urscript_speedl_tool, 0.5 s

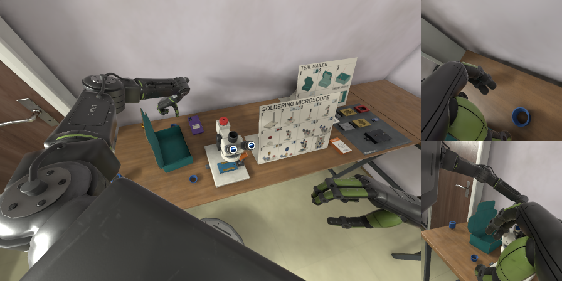R 250 331 62, -71 70 -4, -57 -54 61, 46, tips 15 16 124, 24 77 126, 7 77 125, -10 40 66, -21 39 59. L -229 547 596, -1 100 0, 96 1 -27, 65, tips 15 -7 124, 24 -87 125, 7 -86 125, -10 -40 66, -21 -39 59. Base. Head 26 53. Camera 664, 0 80 60, 100 0 0

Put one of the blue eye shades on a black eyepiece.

speedl(in_tool([-0.001, 0.000, 0.000, 0.00, 0.00, 0.00]), a=5) # right
rq_move(132) # right
set_thumb([0.000, 0.000, 0.000]) # right
set_index([0.000, 0.000, 0.000]) # right
set_middle([0.000, 0.000, 0.000]) # right
set_ring([0.000, 0.000, 0.000]) # right
set_little([0.000, 0.000, 0.000]) # right
speedl(in_tool([0.000, 0.001, 0.095, 0.00, 0.00, 0.00]), a=5) # left
rq_move(83) # left
set_thumb([0.000, 0.000, 0.000]) # left
set_index([0.000, 0.000, 0.000]) # left
set_middle([0.000, 0.000, 0.000]) # left
set_ring([0.000, 0.000, 0.000]) # left
set_little([0.000, 0.000, 0.000]) # left
set_base([0.000, 0.000, 0.000])
set_head([0.00, 0.00])
